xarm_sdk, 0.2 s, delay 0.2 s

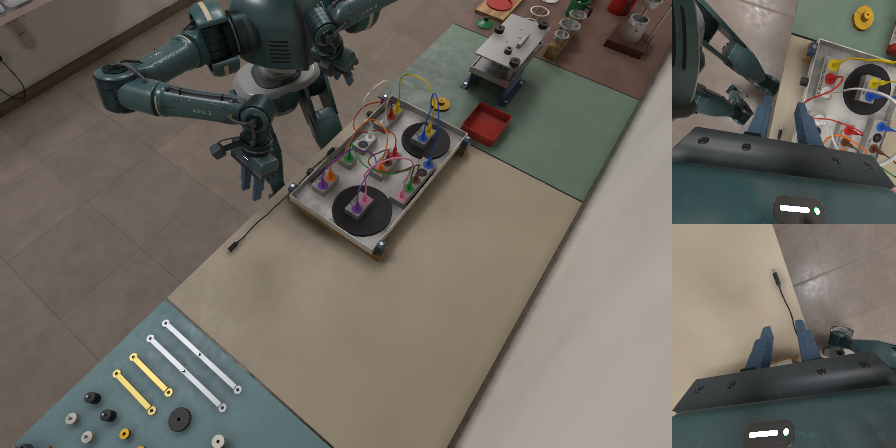R 458 -290 155, 9 -30 -95, -96 -28 0, 32. L 252 67 197, -16 37 -91, 90 43 1, 32. Base. Camera 1049 -368 924, -46 24 -86, 46 89 0
right.set_servo_cartesian([458.1, -289.9, 154.9, -179.9, -18.1, -73.8])
right.set_gripper_position(248)
left.set_servo_cartesian([252.1, 67.4, 197.5, 179.1, -24.1, 115.7])
left.set_gripper_position(248)
base.move(0.0, 0.0, 0.0)

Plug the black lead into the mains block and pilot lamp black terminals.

right.set_servo_cartesian([457.5, -290.0, 154.4, -179.9, -18.1, -73.8])
left.set_servo_cartesian([252.1, 67.3, 197.5, 179.1, -24.1, 115.7])
base.move(48.9, -49.5, -4.8)
